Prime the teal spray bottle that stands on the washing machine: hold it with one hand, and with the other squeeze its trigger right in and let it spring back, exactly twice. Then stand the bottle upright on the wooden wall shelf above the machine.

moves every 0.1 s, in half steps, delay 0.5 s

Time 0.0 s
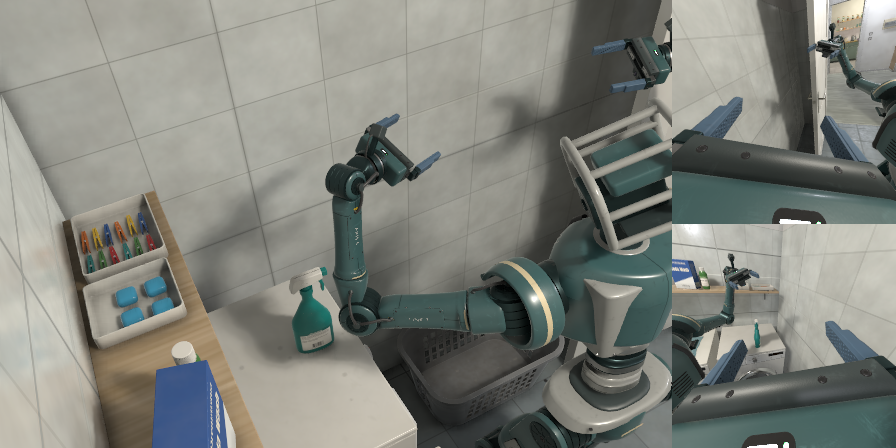C542 R637685570401507490488469594110e721746553 L527684518569507572564539434110e491754459

hold
R496504498 L500506502496506494500
R488510497500498498500 L502514504491516482500
R482514497498496498500 L502520506489522475500
R480516495498494498500 L500522506487524473500
R480516493 L500520504487524473500
R478518493500496498500 L500520504487524473500
R476520493498494498500 L500520506487524473500
R472522495498494498500 L498520506489524473500
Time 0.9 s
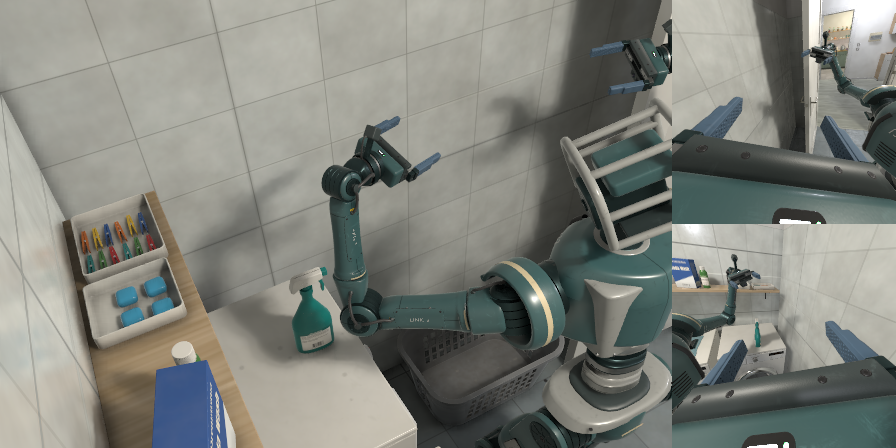C542 R635686570401508489487470594110e721747553 L528687518576502564561529426110e492758461

R472522493498494496500 L498520504489524473500
R474522491500494496500 L498518504489526475500
R472524491500492498500 L498520504489526475500
R468526492498492498500 L496520504489526475500
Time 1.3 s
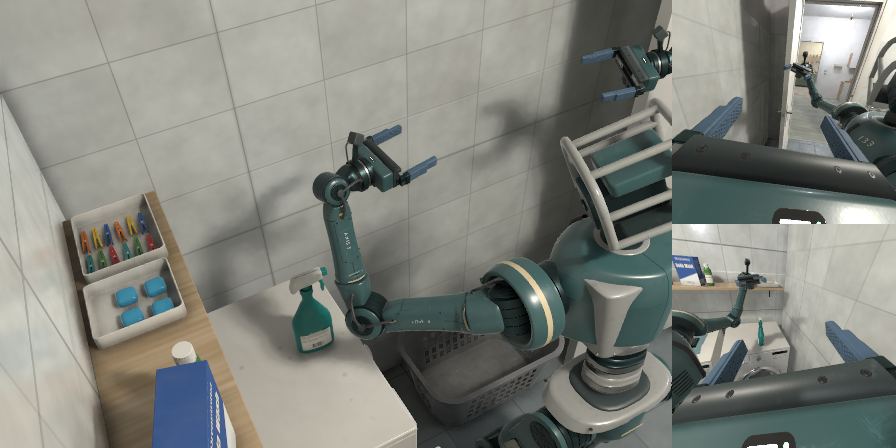C542 R631690568402509485483471594110e719749555 L528691520586491550551509414110e495765464

R466526492498492496500 L496520502489526473500
R468526490498494496500 L494520502491526476500
R468528490498494496500 L494520502493526476500
R468526490498492496500 L494520502493528476500
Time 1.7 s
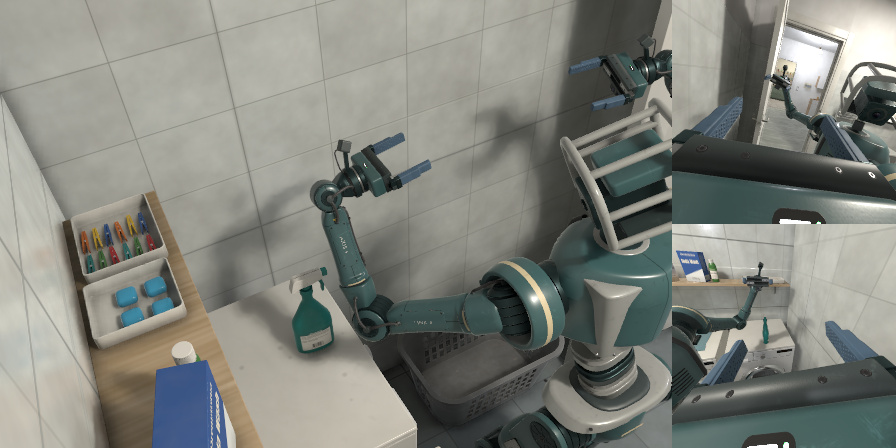C542 R624695566403512480477471593110e716751557 L527696520591477534533493406110e499772468

R468526490498492498500 L494522502491528476500
R468526490498492498500 L492522500493528478500
R468528490498492496500 L492522500493528478500
R468526490498494496500 L492522500495530478500
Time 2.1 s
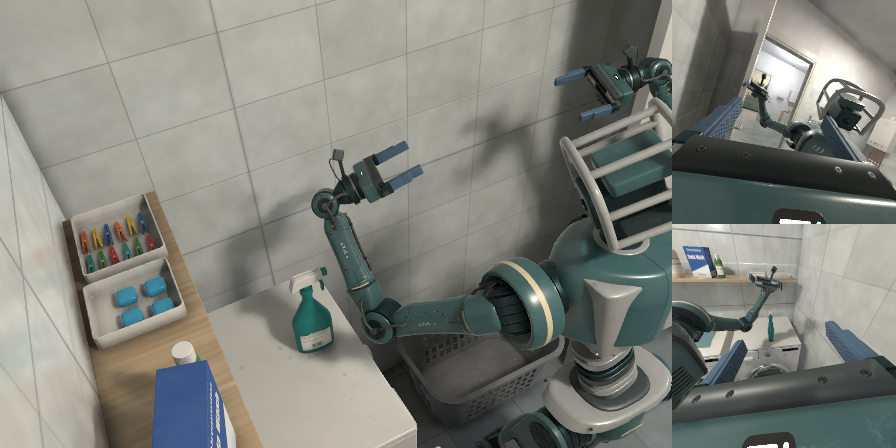C542 R617701564404514475472474592110e712753559 L526700521590461518512482402110e504779472

R468526490498494496500 L490524499495530478500
R468526492498492496500 L490522499497530478500
R466528492498492498500 L490524499497530478500
R468526490500494498500 L490524499497530480500
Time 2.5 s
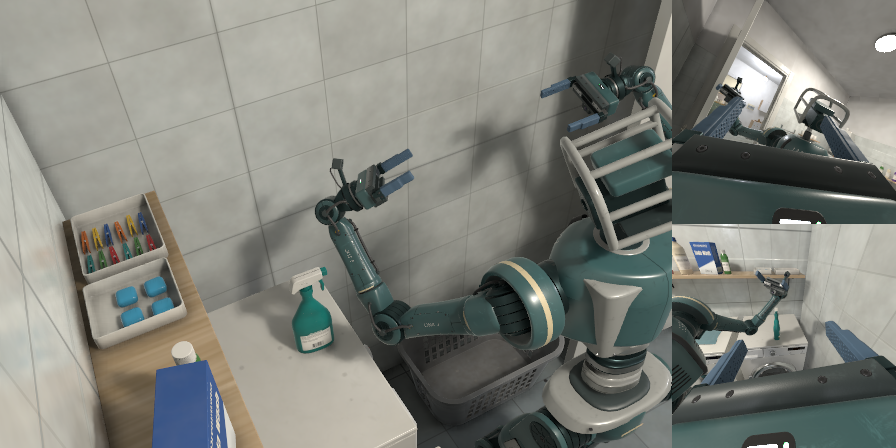C542 R610707562406516468465476591110e708755561 L524705521584446501487477404110e510785475

R469526488500494496500 L490524497497532480500
R468526490498492496500 L488524497499532480500
R468528492498492496500 L488526497501530480500
R468528492498492496500 L488528497501532482500
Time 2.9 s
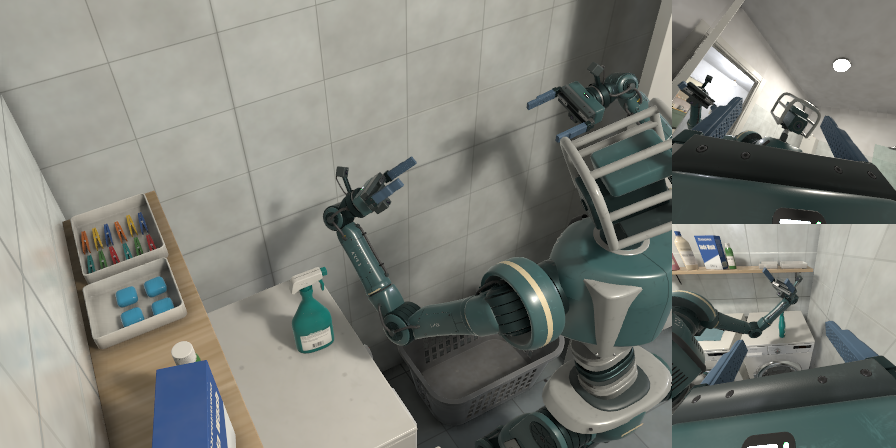C542 R603713560409518463460478589110e703758563 L522710521572432485461478411110e517791478

R468526490498494498500 L488528497501532482500
R468526490498494498500 L486528497501532482500
R468526490498492496500 L486528497503532482500
R468528490498492496500 L486528497505534482500
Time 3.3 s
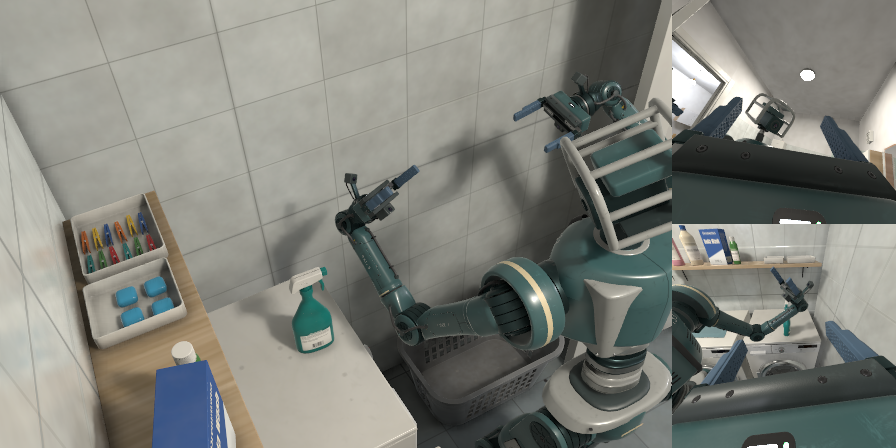C542 R596719558412520458454480586110e697760565 L520715520555422470438485423110e524795481

R468528490498492496500 L486530497505534482500
R468526492498494498500 L486532497505532482500
R468524490500494498500 L486532497507532484500
R468526490498492496500 L486534497507532484500
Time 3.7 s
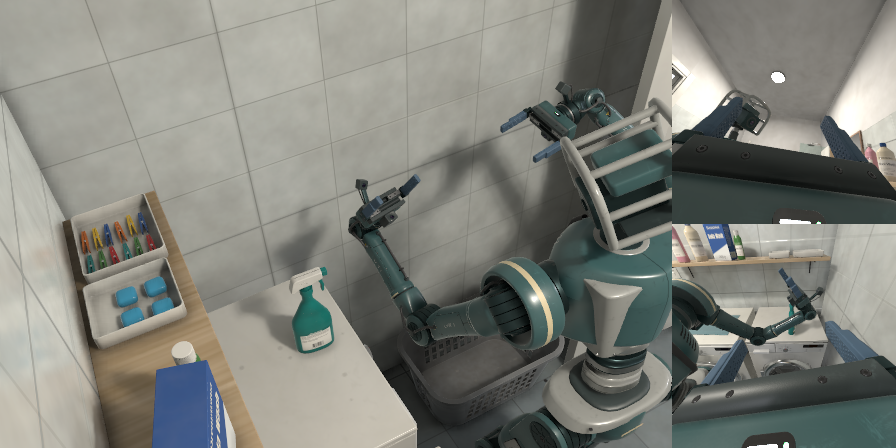C542 R589725556415522453449482584110e691762567 L517721520535416458419495441110e531799483

R468526490498492496500 L486534495509532484500
R470526490498494496500 L486534495511532485500
R470528490498494496500 L486536497511534485500
R468528490498492498500 L486536497511532485500
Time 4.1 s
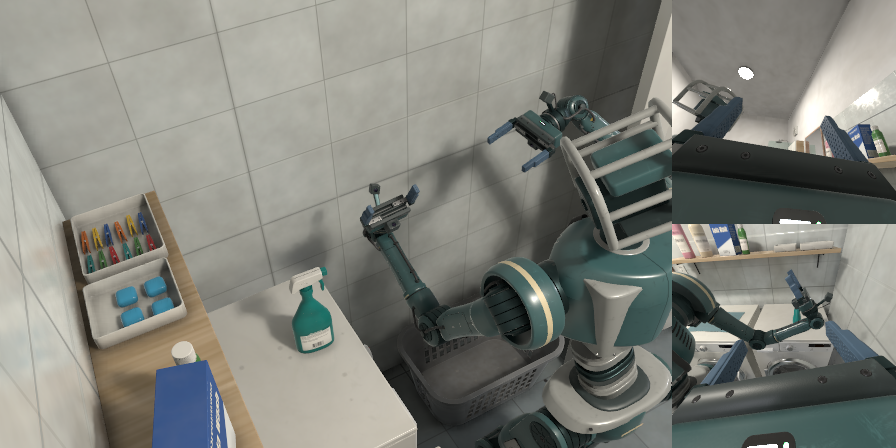C542 R582730554418523448444484581110e685765568 L513728519512415449407509464110e538802484

R468526492500492498500 L486538497511532485500
R468526490500494496500 L486538495513532485500
R468526490498494496500 L488538495513530487500
R468526490498492496500 L488540495515530487500
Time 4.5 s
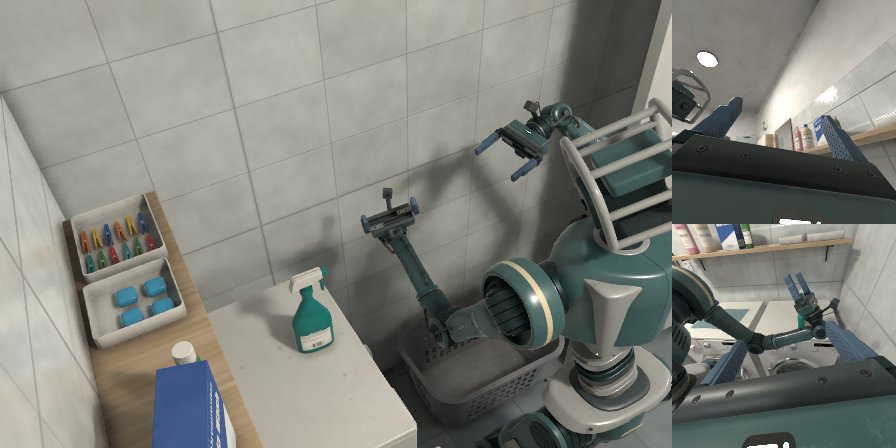C542 R575736552422525443439487578110e678767568 L510736518488419443403522489110e546805484

R468526490498492496500 L486544495515532485500
R470524492498494498500 L486544495517530485500
R470526490498494498500 L488546493517528485500
R470526490498494496500 L488546493519528485500
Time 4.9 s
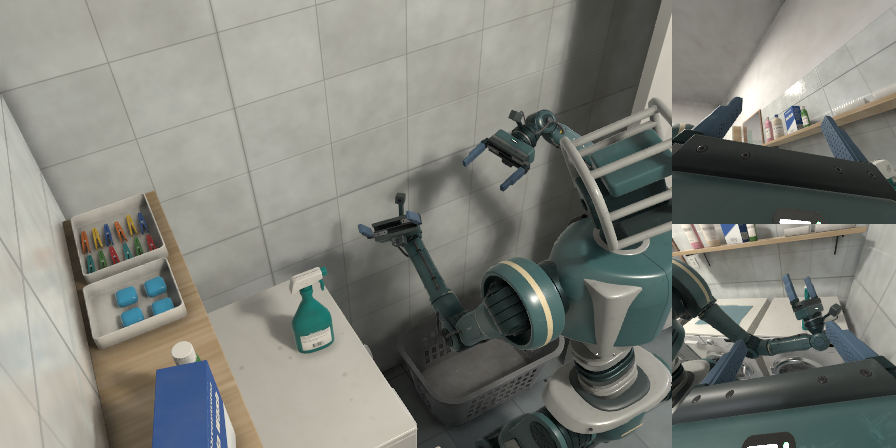C542 R568742550426526438434489575110e671768568 L507744518465426442407533515110e552808483

R468526490498492496500 L488548491519528485500
R470526492500492498500 L489548489521528485500e512514471
R472524493500494498500 L487552489521526483500e492514464
R474522493498494496500 L487552489521524483500e496514466
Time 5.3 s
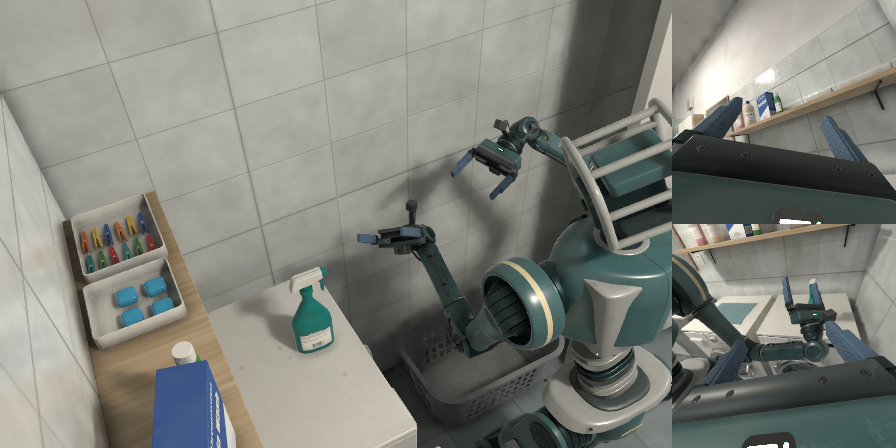C542 R562748548430527434430492571110e664770567 L504753516444439444417539540110e559810479

R474522493498494496500 L489554487523524483500e502512466
R474520493498496498500 L489556485525522483500e508512466
R476520493500496498500 L487558483525520481500e504510464
R478520493500494498500 L485560483525518481500e506510464
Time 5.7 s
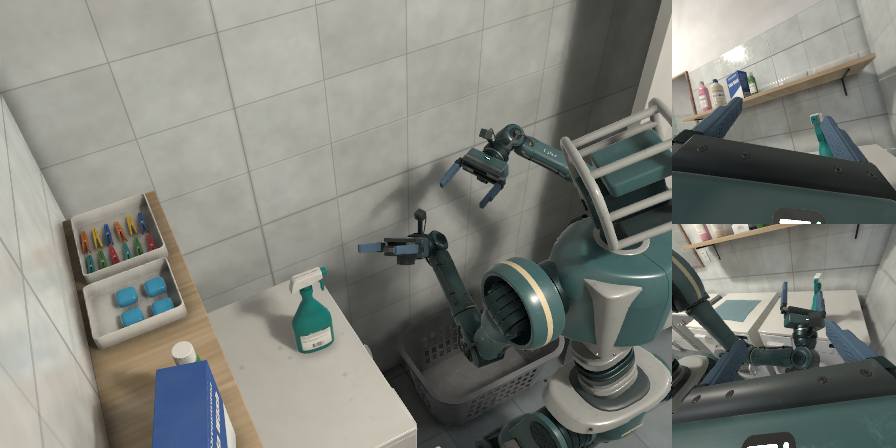C542 R555753546434528430426494567110e657770566 L501764515426455450433541563110e562813473

R480516495498494498500 L485560481527516481500e512508465
R480516495498496498500 L483564481529516481500
R482516493500496498500 L481564481529514481500
R482516493500496498500 L477566481529512481500
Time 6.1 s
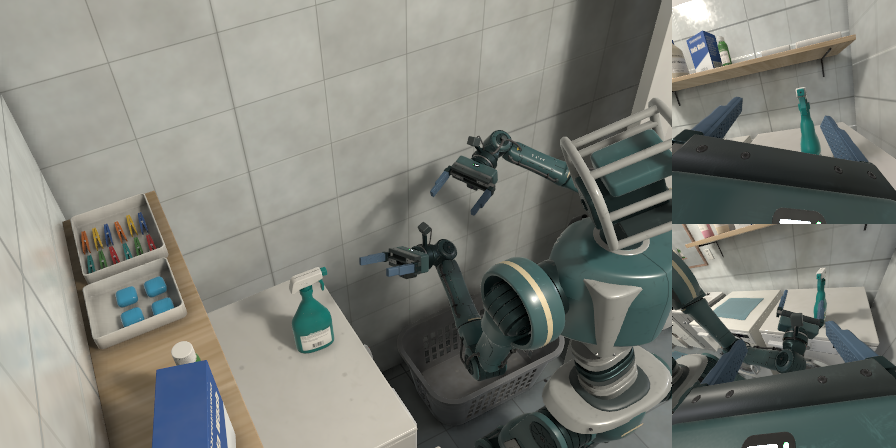C542 R550758544438528427423496564110e651771564 L499777512413474458451535580110e563816465

R484514495 L475566481529510481500
R486512497500498498500 L475566481529510481500
R486510497500496498500 L477558483527508483500
R486510497498496498500 L477550485525506485500
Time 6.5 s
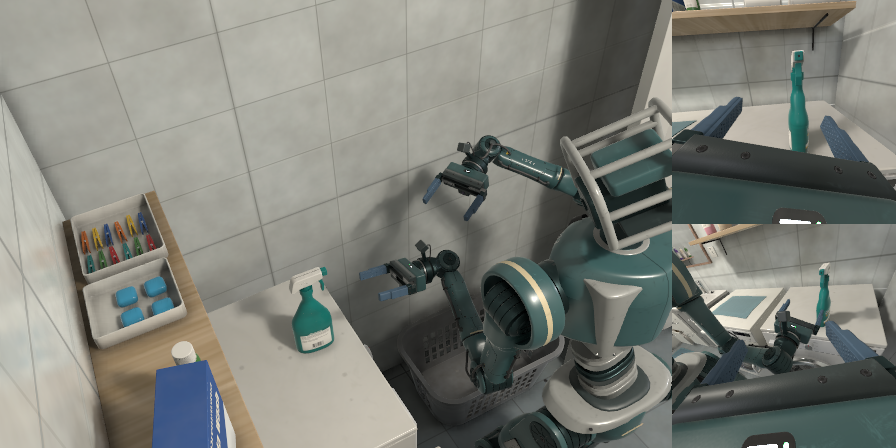C542 R545761543442529424420498561110e646770563 L495791508406495467466523591110e566818457

R490508497 L484532491517504489500e497502482
R496504498 L494514496
hold
L500500500500500500500
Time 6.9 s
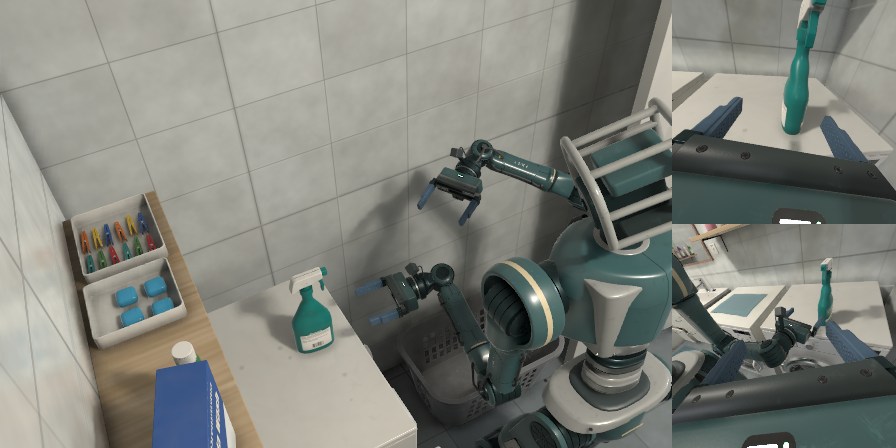C542 R542764542444529423419499559110e641770561 L489805504404514475476506597110e568818450

L500498500500500500494
L490500507
L471504517500498500493
L453506522500496500500
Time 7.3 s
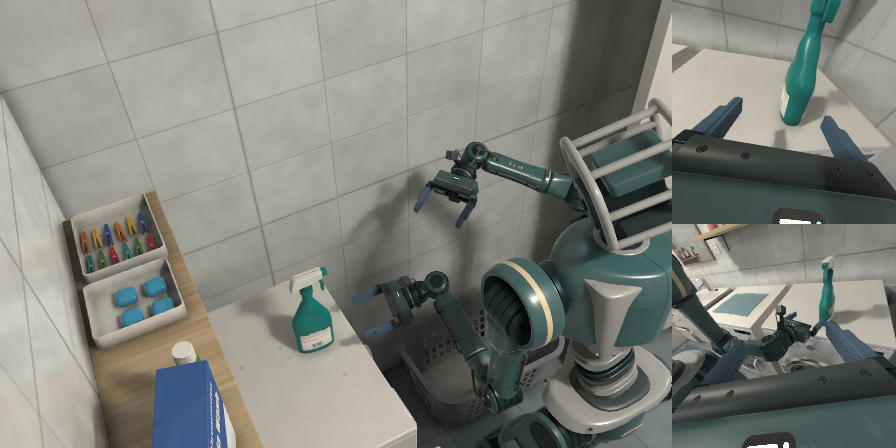C542 R541765541445529422418500558110e640770561 L487809503405521478478500597110e568819448

L441506521500496500496
L433508511500496500500
L428512496500496500495
L433514486e458494500
L437512483500500500496e460494492
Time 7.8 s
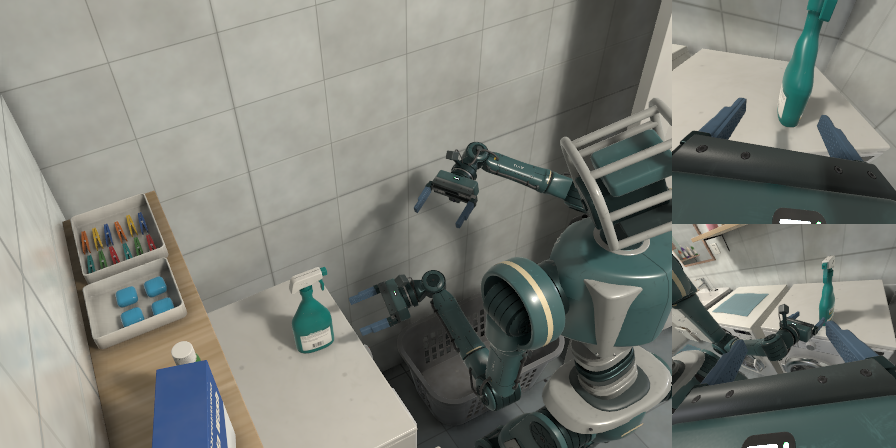C542 R541765541445529422418500558110e640770561 L483809505405521477477500597100e564818452

L443510483e466496494
L453508486502500500495e472496497
L460506490
L466506490
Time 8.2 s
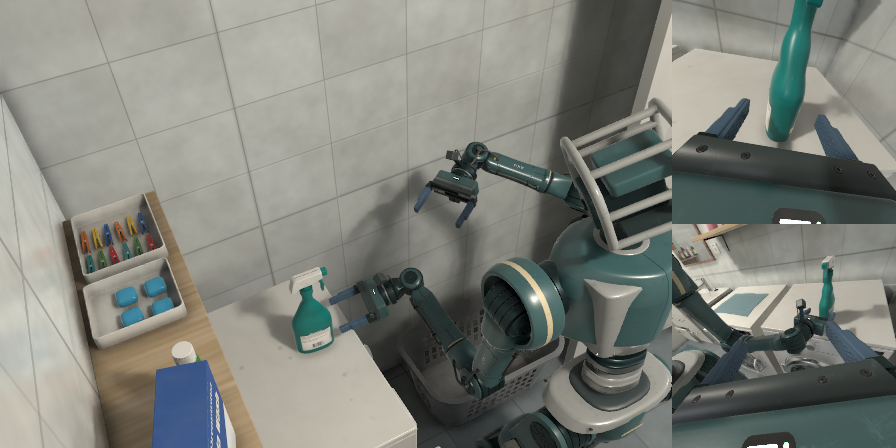C542 R541765541445529422418500558110e640770561 L468812506406521474474500596091e555817456

L478504493
hold
L498500500
L500500500500500500460
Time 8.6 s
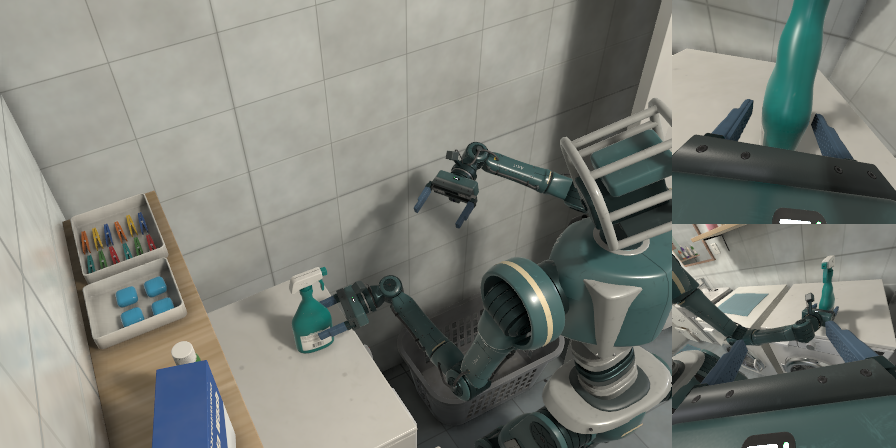C542 R541765542445529422418500558110e640770561 L456814503406521474473500596082e549816455

L500500500500500500460
L502500500500500500460
L502500500500500500460
L500500500500500500460
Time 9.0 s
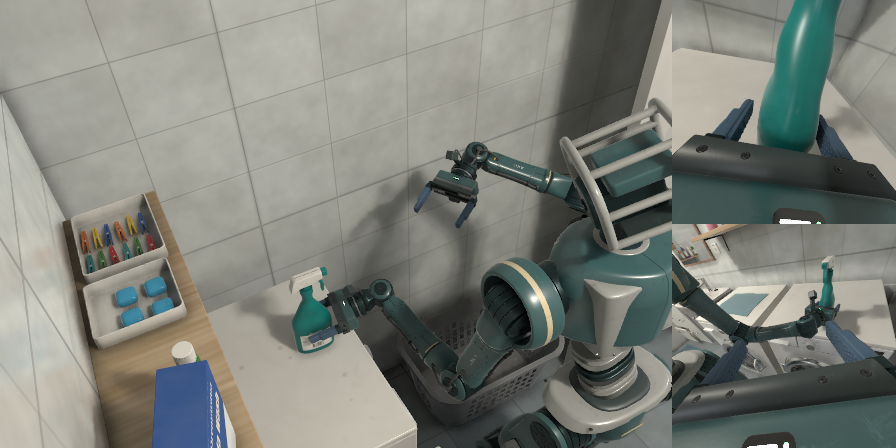C542 R541765541445529422418500558110e640770561 L452814502406521474474500596082e547816455

L500500502500500500460
L500500502500500500490
L500500500500500500490
L500500500500500500490
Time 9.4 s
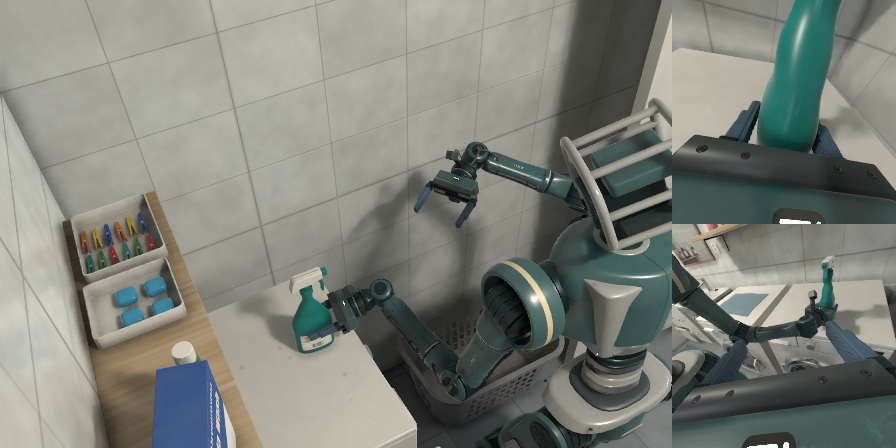C542 R541765541445529422418500558110e640770561 L452814502406521474474500596057e547816455

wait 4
L510488505
L522474509500502500500
L535456518500506500500
L547450520500510502500
L561456529500520502500e525508479
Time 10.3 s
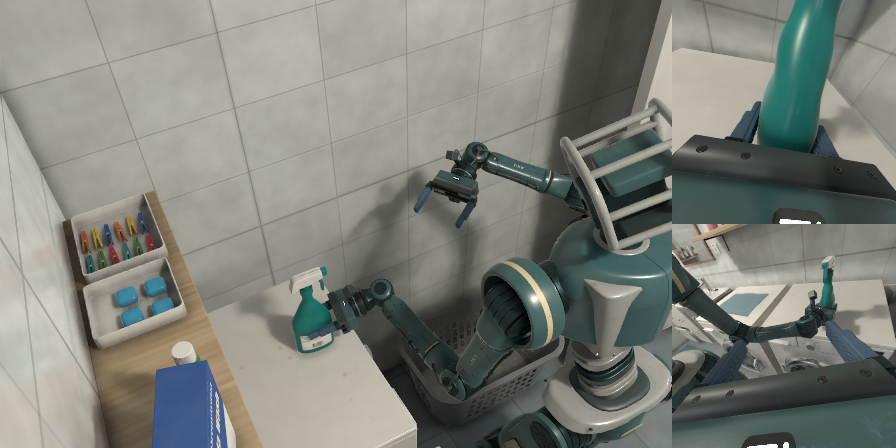C542 R541765541445529422418500558110e640770561 L452814502406521474474500596057e547816455

L568466536500530502500e528508463
L572480536500534502500e532508458
L576490538500536500500e532506456
L576494538500534500500e528504457
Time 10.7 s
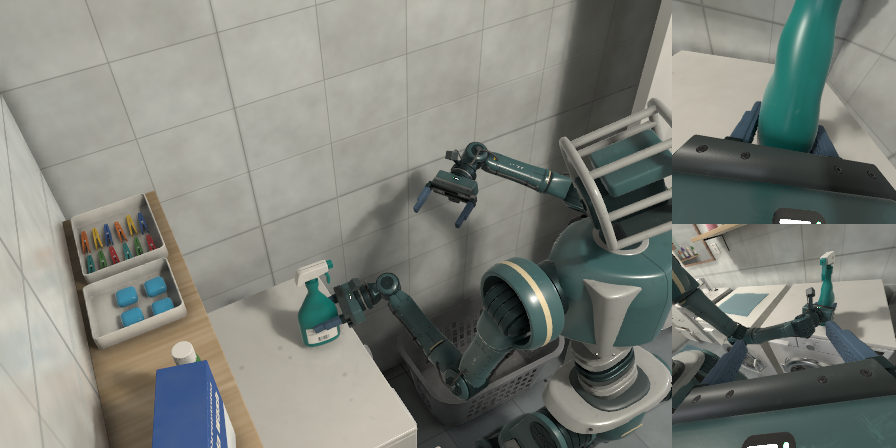C542 R541765542445529422418500558110e640770561 L460808505405521478478500597057e551816456

L576494540500534502500e524502459
L578496540500534502500e522500459
L576494538500534500500e518498461
L580494538500536500500e514496463
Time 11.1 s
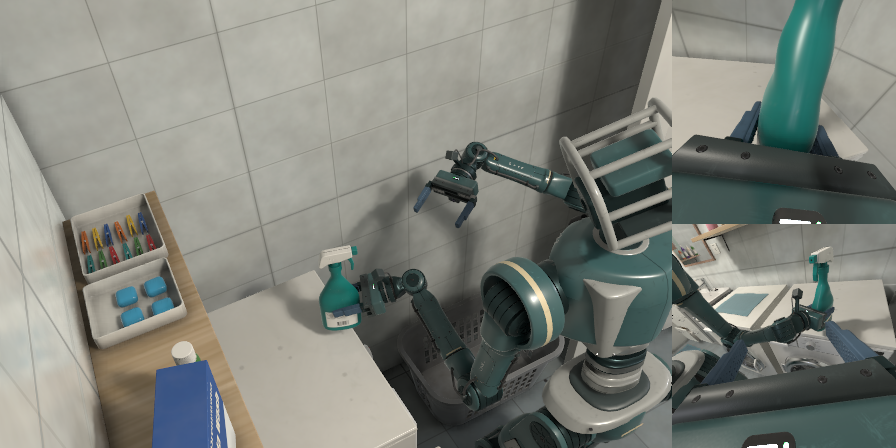C542 R541765542445529422418500558110e640770561 L476804513402521502502500600057e558818447

L580494538502534500500e510496464
L578496538502534500500e506496468
L574496536500532500500e503496474
L568496532500530500500e499498480
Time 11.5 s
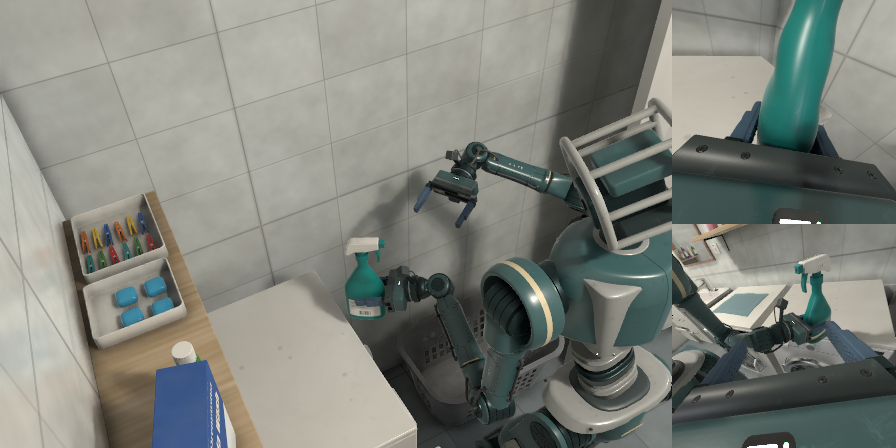C542 R541765542445529422418500558110e640770561 L493803521406521527527500596057e563818438

L563494529500526500500e497498482
L553494525500522502500
L541496518502518500500
L524498509
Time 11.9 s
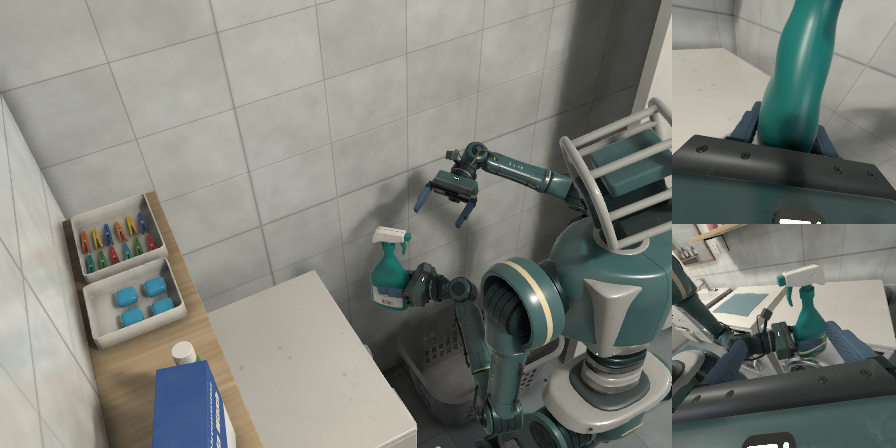C542 R541765542445529422418500558110e640770561 L510803529416521550551500586057e565817431

hold
hold
hold
R483510483500500500472
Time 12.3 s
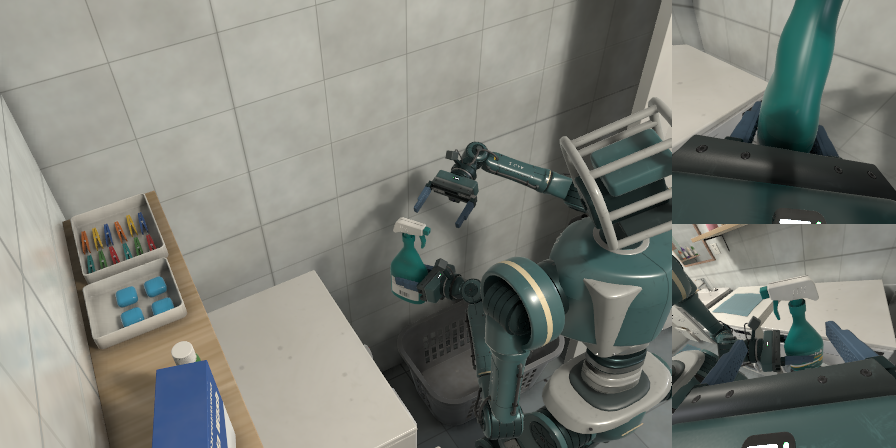C542 R541765542445529422418500558110e640770561 L522802534426521563565500576057e564817428

R466520464 L502496500
R457526450 L502498500500502502500
R455526446
R459522450
R466518454 L500496498
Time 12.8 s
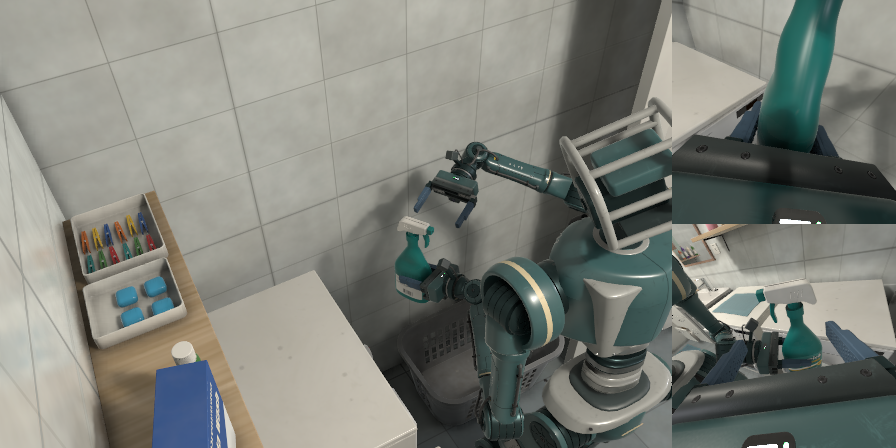C542 R540766541445529422419500558110e639770560 L523802534426521564566500576057e565817428

R474514461
R480512467
R489506483
hold
